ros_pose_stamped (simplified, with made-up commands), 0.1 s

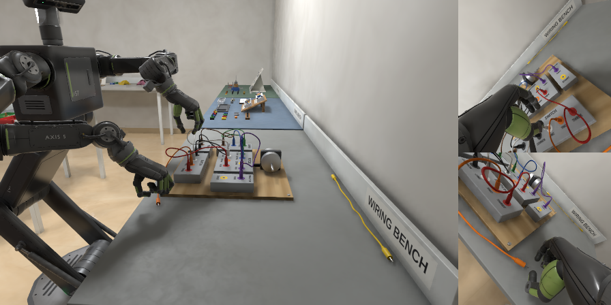R 441 -307 22, 0 -1 -100, 96 29 0, 11, tips 18 28 106, 18 65 108, 6 43 74, -10 40 66, -22 39 60. L 499 -84 163, 1 13 -99, -100 2 -1, 23, tips 15 -28 124, 24 -65 125, 6 -66 125, -10 -41 66, -21 -39 60. Base. Camera 695 -1005 407, -6 94 -33, 100 6 0
right_pose: {position: {x: 0.4411, y: -0.3074, z: 0.0217}, orientation: {x: 0.597, y: 0.802, z: -0.002, w: 0.004}}
right_gripper: {position: 0.0110}
right_thumb: {thumb_x: 0.0176, thumb_y: 0.0284, thumb_z: 0.1063}
right_index: {index_x: 0.0176, index_y: 0.0654, index_z: 0.1078}
right_middle: {middle_x: 0.0063, middle_y: 0.0435, middle_z: 0.0745}
right_ring: {ring_x: -0.0098, ring_y: 0.0401, ring_z: 0.0658}
right_little: {little_x: -0.0216, little_y: 0.0389, little_z: 0.0596}
left_pose: {position: {x: 0.4992, y: -0.0836, z: 0.1633}, orientation: {x: -0.700, y: 0.711, z: 0.042, w: 0.048}}
left_gripper: {position: 0.0226}
left_thumb: {thumb_x: 0.0148, thumb_y: -0.0280, thumb_z: 0.1242}
left_index: {index_x: 0.0240, index_y: -0.0653, index_z: 0.1250}
left_middle: {middle_x: 0.0062, middle_y: -0.0659, middle_z: 0.1252}
left_ring: {ring_x: -0.0096, ring_y: -0.0408, ring_z: 0.0655}
left_little: {little_x: -0.0214, little_y: -0.0386, little_z: 0.0598}
base: {forward: 0.0000, left: 0.0000, turn_left: 0.000}

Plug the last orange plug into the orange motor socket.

right_pose: {position: {x: 0.4419, y: -0.3069, z: 0.0216}, orientation: {x: 0.597, y: 0.802, z: -0.001, w: 0.004}}
right_gripper: {position: 0.0111}
right_thumb: {thumb_x: 0.0176, thumb_y: 0.0282, thumb_z: 0.1064}
right_index: {index_x: 0.0172, index_y: 0.0653, index_z: 0.1082}
right_middle: {middle_x: 0.0062, middle_y: 0.0435, middle_z: 0.0746}
right_little: {little_x: -0.0214, little_y: 0.0389, little_z: 0.0597}
left_pose: {position: {x: 0.5004, y: -0.0877, z: 0.1890}, orientation: {x: -0.695, y: 0.718, z: 0.022, w: 0.025}}
left_gripper: {position: 0.0229}
left_thumb: {thumb_x: 0.0148, thumb_y: -0.0281, thumb_z: 0.1242}
left_index: {index_x: 0.0240, index_y: -0.0652, index_z: 0.1250}
left_middle: {middle_x: 0.0062, middle_y: -0.0662, middle_z: 0.1252}
left_ring: {ring_x: -0.0096, ring_y: -0.0408, ring_z: 0.0657}
left_little: {little_x: -0.0208, little_y: -0.0389, little_z: 0.0595}
